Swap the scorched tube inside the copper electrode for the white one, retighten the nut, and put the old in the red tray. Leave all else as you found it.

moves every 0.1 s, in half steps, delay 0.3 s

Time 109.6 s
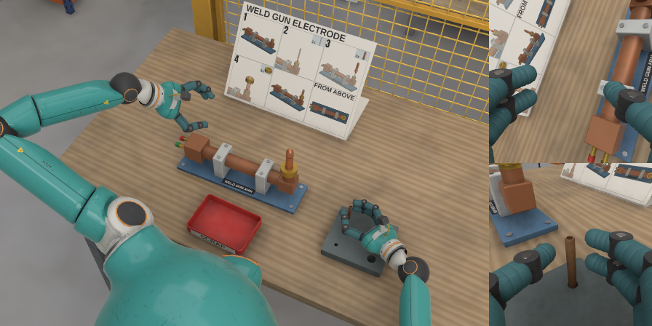C552 R557824461450516585586499551024t500479646i512520647m488520647e572821338 L463774508570564531488553416056t500537645i512464646m488463647e362727447

Rt500505500i500495500m500495500
Rt500505500i500495500m500495500
Rt500505500i500495500m500495500
Rt500505500i500495500m500495500
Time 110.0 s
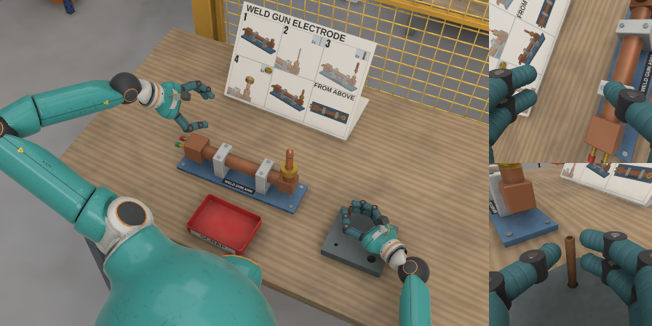C552 R557824461450516585586499551014t500484646i512515647m488515647e572821338 L463774508570564531488553416056t500537645i512464646m488463647e362727447

Rt500501500i500495500m500499500
Rt500503499i500498499m500497499
Rt500508496i500495497m500493497
Rt500513494i500492496m500490496
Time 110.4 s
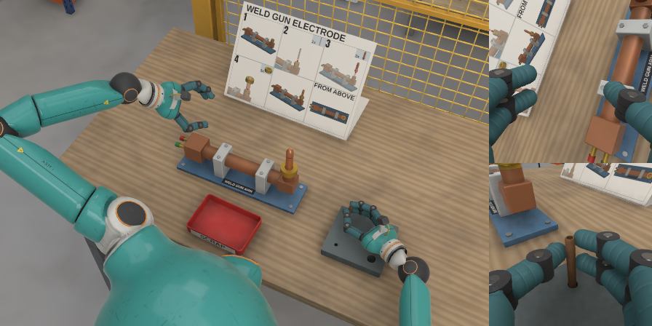C552 R557824461450516585586499551004t500489646i512510647m488511647e572821338 L463774508570564531488553416056t500537645i512464646m488463647e362727447

Rt500514493i500491496m500489495
hold
hold
R500482500t500512495
